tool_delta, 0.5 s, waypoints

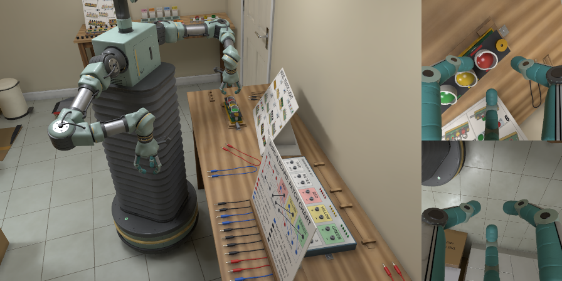R -290 909 1077, -2 100 -1, -9 -1 -100, 35, tips 0 -25 147, 22 13 147, -22 13 147. L 72 875 1695, -1 92 38, -3 -38 92, 56, tips 0 37 146, 31 -18 146, -31 -18 147. Base. Camera 1016, -2 58 81, 100 4 0

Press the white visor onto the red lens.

R500500500500500500499i500500500m500500500 L564515422540500500504t500501500i502499500m498499500 B500500500
